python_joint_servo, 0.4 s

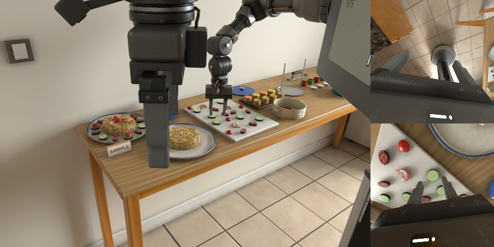R joints 85 66 -123 105 -54 -11 -143, 389 -474 64, -1 0 -100, 100 -1 -1, 46. L joints 139 38 -135 99 -75 35 140, 514 369 441, 0 0 -100, 0 -100 0, 110. Torso joints 888. Camera 477 669 604, 4 -89 -46, -100 -5 1
right.servo_j([1.477, 1.148, -2.146, 1.836, -0.939, -0.193, -2.498])
right.gripper.move(0.046)
left.servo_j([2.429, 0.662, -2.349, 1.720, -1.305, 0.609, 2.449])
left.gripper.move(0.110)
torso.move(0.888)

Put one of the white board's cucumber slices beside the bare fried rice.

right.servo_j([1.470, 1.148, -2.145, 1.833, -0.931, -0.197, -2.489])
left.servo_j([2.428, 0.661, -2.349, 1.719, -1.305, 0.609, 2.449])
